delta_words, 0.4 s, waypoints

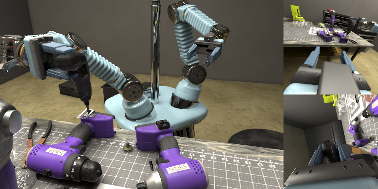R -164 148 512, 81 2 -58, 1 100 4, 46. L 202 213 811, -50 16 -85, -86 0 50, 70. Camera 366, 0 40 92, 100 1 0

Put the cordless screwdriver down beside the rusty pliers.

R right 0 tipaway 0 close 10 L right 0 tipaway 0
